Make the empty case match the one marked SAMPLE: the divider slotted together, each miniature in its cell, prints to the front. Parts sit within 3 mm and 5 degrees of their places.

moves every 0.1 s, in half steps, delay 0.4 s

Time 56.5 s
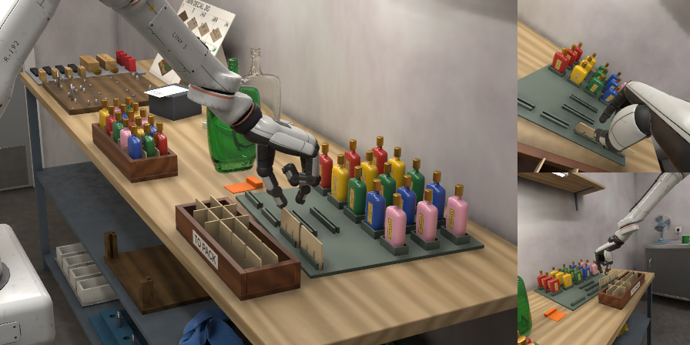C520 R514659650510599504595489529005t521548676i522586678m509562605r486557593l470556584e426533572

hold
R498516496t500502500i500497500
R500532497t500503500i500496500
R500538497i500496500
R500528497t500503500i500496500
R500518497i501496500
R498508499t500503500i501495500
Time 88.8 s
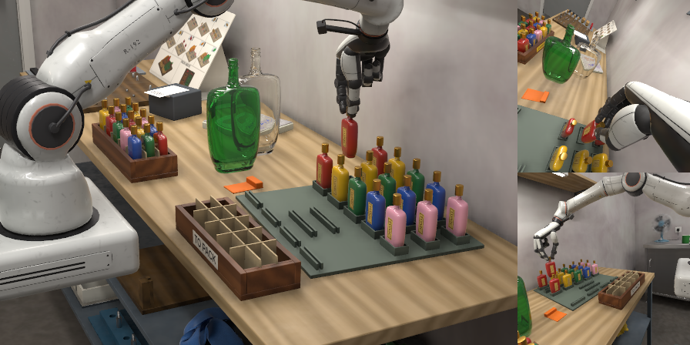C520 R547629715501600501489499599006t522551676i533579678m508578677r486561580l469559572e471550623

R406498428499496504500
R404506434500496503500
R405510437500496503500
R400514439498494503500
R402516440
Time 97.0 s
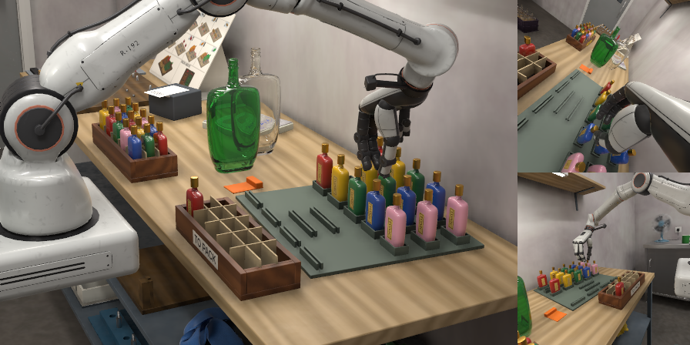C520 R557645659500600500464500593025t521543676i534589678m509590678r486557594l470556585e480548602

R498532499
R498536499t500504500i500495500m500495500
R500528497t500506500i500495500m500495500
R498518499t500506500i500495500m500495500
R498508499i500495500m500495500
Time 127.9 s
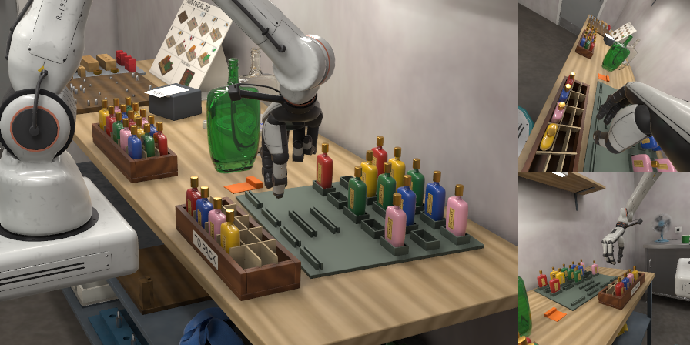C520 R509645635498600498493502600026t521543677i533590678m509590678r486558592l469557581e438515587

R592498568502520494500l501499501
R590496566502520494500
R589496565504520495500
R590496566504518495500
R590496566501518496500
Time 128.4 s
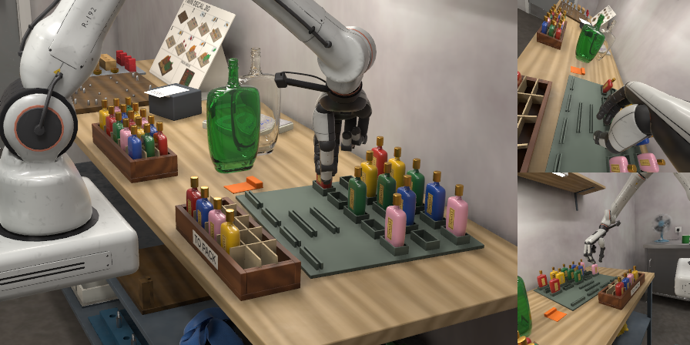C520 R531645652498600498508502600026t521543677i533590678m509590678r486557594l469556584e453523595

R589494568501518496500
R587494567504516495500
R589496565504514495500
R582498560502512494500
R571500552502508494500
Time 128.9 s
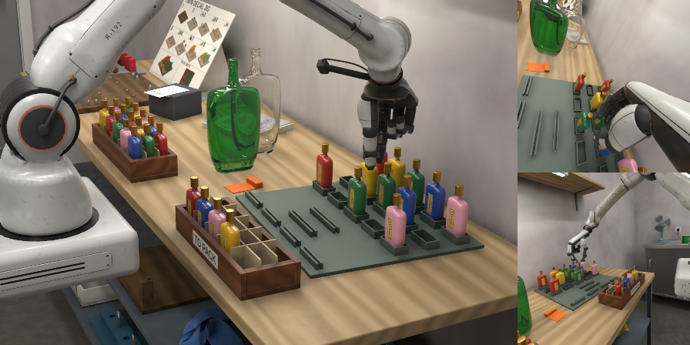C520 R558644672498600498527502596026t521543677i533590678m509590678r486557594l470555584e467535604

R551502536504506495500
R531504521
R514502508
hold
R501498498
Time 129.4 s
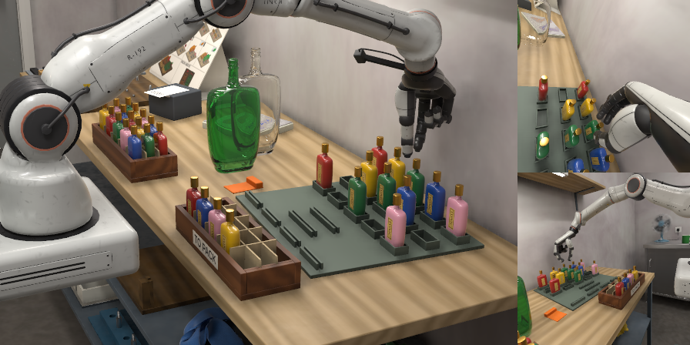C520 R579644688498600499536502593026t521543677i533590678m509590678r486557594l470555584e480555613

hold
hold
hold
hold
hold
hold
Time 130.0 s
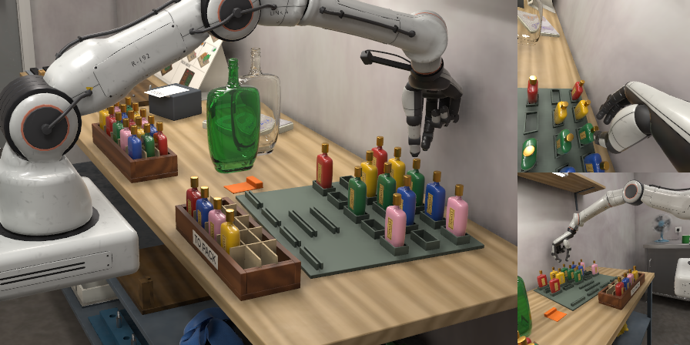C520 R582644691500600500537500593026t521543677i533590678m509590678r486557594l470555584e483561615

R497498498
hold
hold
R498496499
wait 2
R498514499t500505500i500496500m500496500
R500532497
R500538497500498500500t500505500i500496500m500496500
R498528499t500505500i500496500m500496500
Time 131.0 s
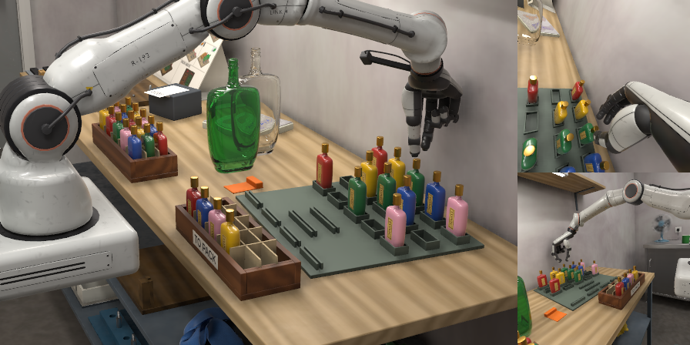C520 R582644691500600500537500593026t521543677i533590678m509590678r486557594l470555584e483560615

R498516499t500505500i500496500m500496500
R498508499t500505500i500495500m500496500
Rt500505500i500495500m500496500
Rt500500499i500495500m500501500
Rt500503499i500499500m500499500
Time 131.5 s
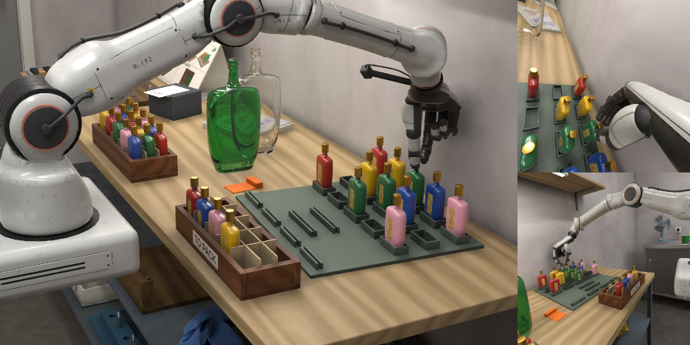C520 R582652691500600500537500593013t521550677i534584678m509584678r486557594l470555584e484563615

Rt501508498i499499499m500498499r500500498l500500499
Rt501510497i499498498m500496498r500500496l501500496
Rr500500496
R498494499i499495499r500500496l501501496
R498476499i499495499m500496499r500500496l501501496
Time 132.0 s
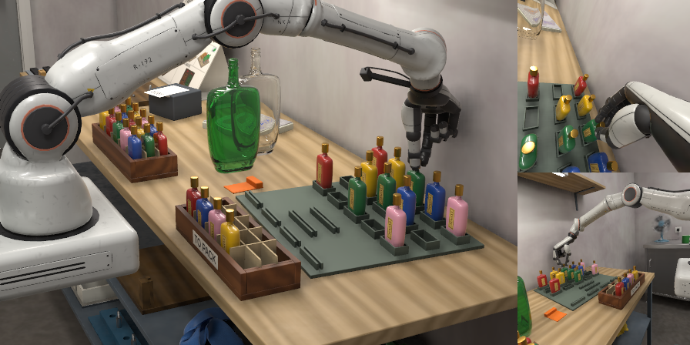C520 R582652691500600500537500593008t521552677i534580678m509582678r486557594l470555584e484563616

R498452496r500500496
R496422489t501509497m500495498r500501496l500501497
R489402479t501510497i499495498r500501496l500501497
R476400462t501511497i499494498m500494498r500501496l500501497
R464408445500498500500r499501496l500501497
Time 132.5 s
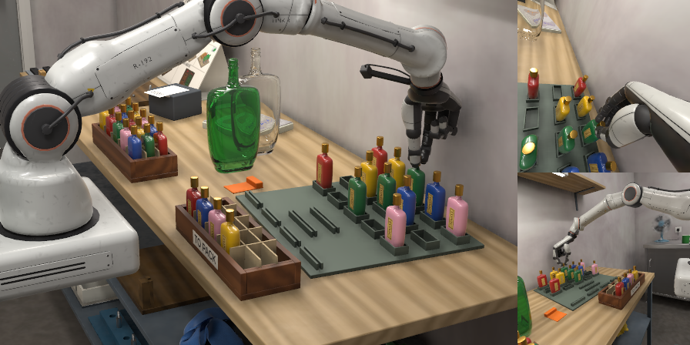C520 R582650691500600500537500593006t522554676i533580678m509582678r486557588l470557578e484563615

R451426430i499495498
R441442420500498500500r499502498l500501498
R433462413499496502500
R428474413
R424488412499498504500r500502499
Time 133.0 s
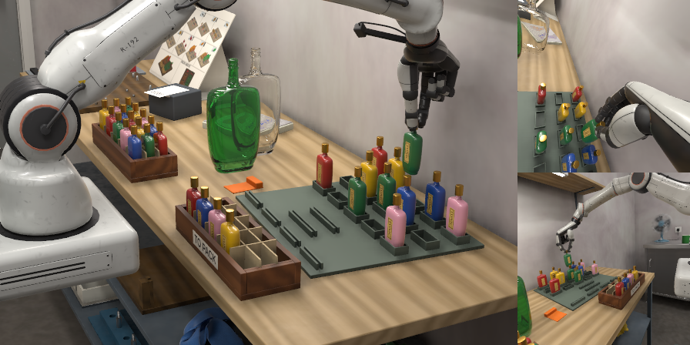C520 R577626681501600501536499593006t522554676i534580678m509581678r486558582l470558573e476547610

R420496414500498503500
R417502417500496503500
R416506419
R418512420498496503500
R415514420498496503500
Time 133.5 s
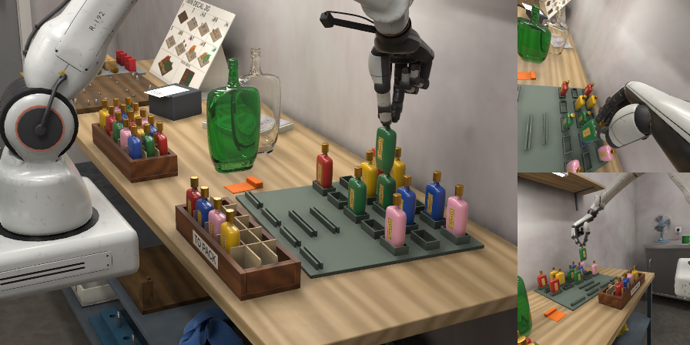C520 R561619661503600502535497594006t522554676i534580678m509581678r486560580l469559572e458526597

R413516423499496504500
R411518425
R410520426
R409520428499496502500
R409522431
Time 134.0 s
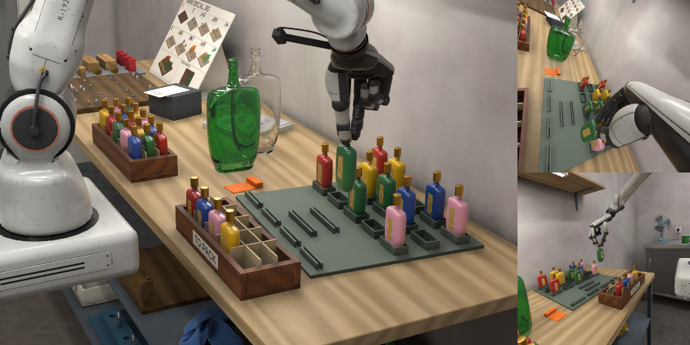C520 R539621639503600503532496595006t522554676i534580678m509581678r486561580l469559572e439515587

R409524431
R408524432499498504500
R410524436
R423524446499498504500
R437522457
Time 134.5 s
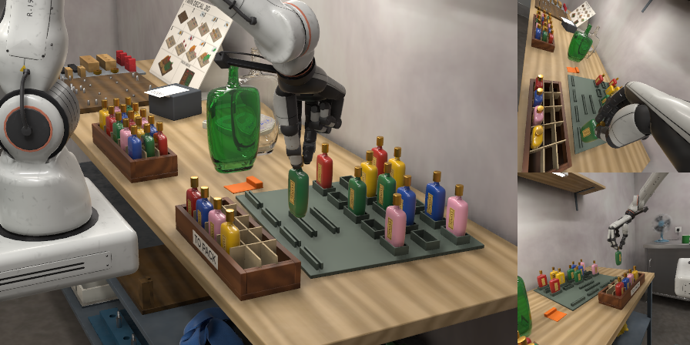C520 R513627618504600504530495595006t522554676i534580678m509581678r486561580l469559572e420511582

R461516472
R478508486m499494496
R492504494498498503500
R497502498
hold
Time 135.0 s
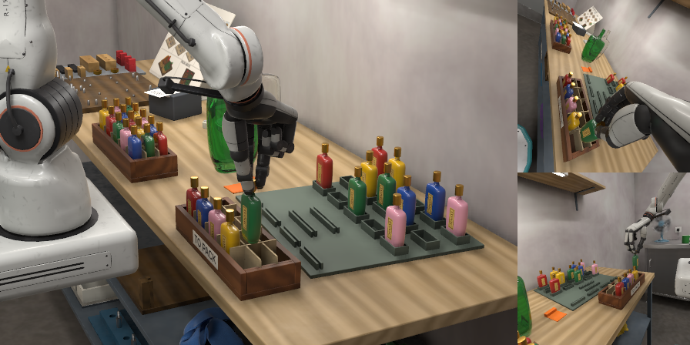C520 R493633603504600505529494595006t522554676i534580678m509581678r486561580l469559572e405510583

R498500499499500502500
hold
R500498500
hold
hold
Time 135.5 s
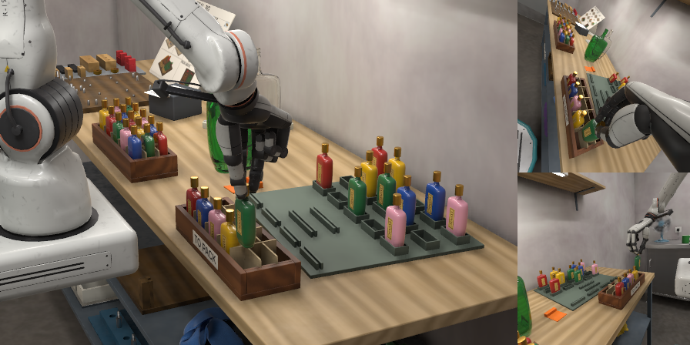C520 R492634602503600504529495596005t522554676i534580678m508581677r486561580l469559572e405510583

hold
hold
hold
R500500500
hold
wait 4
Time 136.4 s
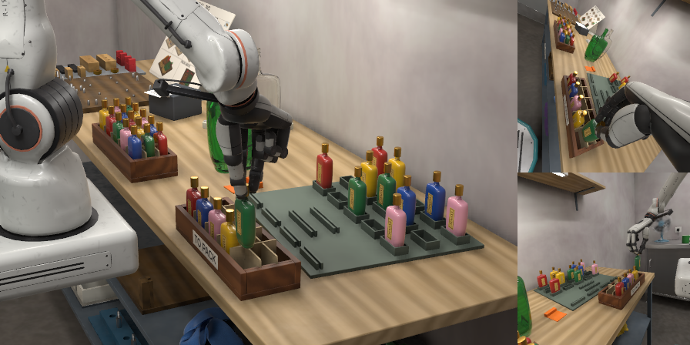C520 R492634602502600504529496596005t522554676i534580678m508581677r486561580l469559572e405510583

hold
R501512498498500503500
R501524498495500504500
R501536498
R498542499
R498546499500500500500t501510497m500495498
R498542499
R498538499
R498532499
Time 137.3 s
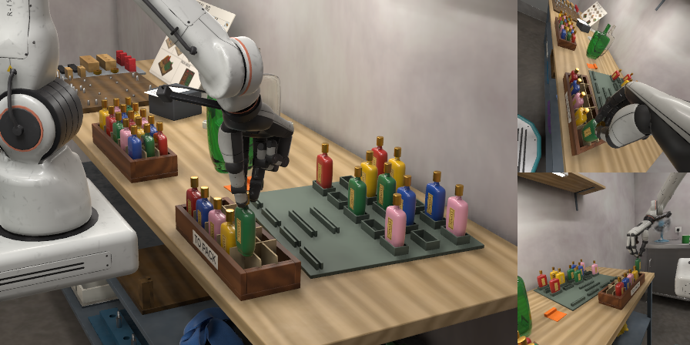C520 R492638602500600501529499596005t522554676i534580678m508581677r486561580l469559572e409510582

R500524500
R500516500
hold
hold
R498504499
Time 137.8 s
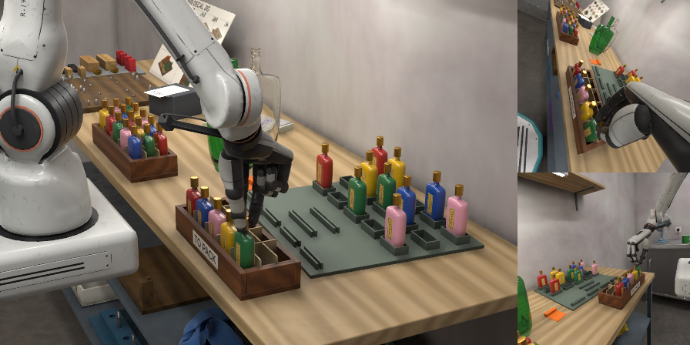C520 R492650602500600501529499596005t522554676i534580678m509581677r486561580l469559572e420511580

hold
Rt501508498i499496499m500496499
R500504500t500503500i500499500m500499500
R500506500t500499500i500501500m500501500
R500508500t500499500i500501500m500501500
Rt500498500i500502500m500502500
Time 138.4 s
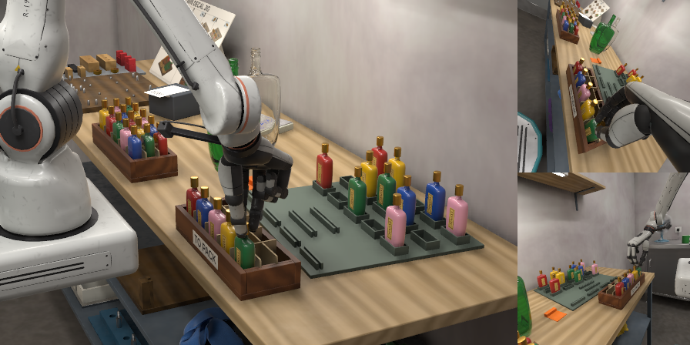C520 R492652602500600501529499596005t522554676i534580678m509581677r486561580l469559572e421511580

Rt500498500i500503500m500503500
R498496499t500493500i500506500m500507500r500499502l500499502
R498478499t500492500i500507500m500508501r500500505
R504460505m500504501r500498505l500499506
R529458532500498500500r500495506l502496506
R555468560500494500500r500497506l501498507
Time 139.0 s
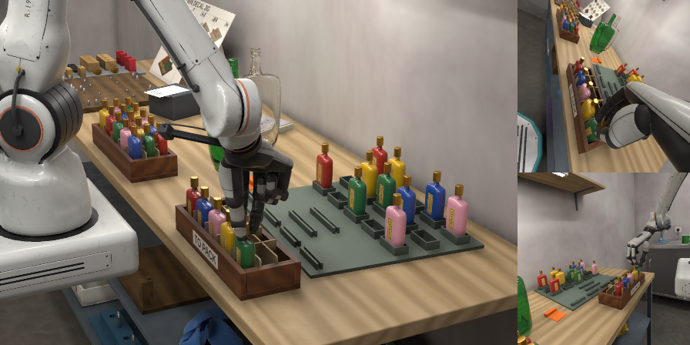C520 R492654602500600501529499596011t521551677i534583678m509583677r486561580l469559572e422511580

R571482575499490502500r500498505l500500504
R577492581500490500500l500501504
R577500584503490500500r500500503
R579500585504488498500l501500502
R577500584502488497500r500501502l501499502
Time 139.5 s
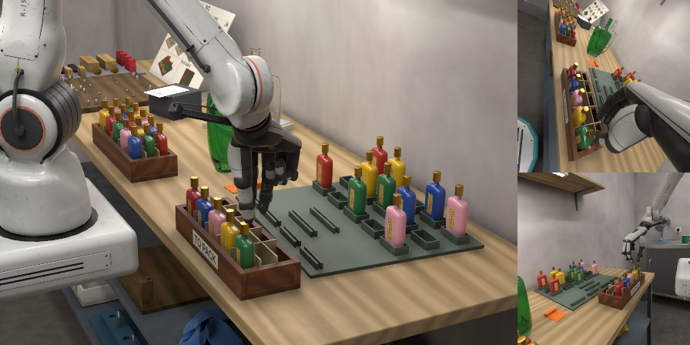C520 R497646608500600501527499596025t521543677i534589678m509589678r486556588l470555580e420511581

R575500583502488497500r500501502
R575500583502486497500
R577500584502486497500
R577498584502486497500
R577498584502486497500
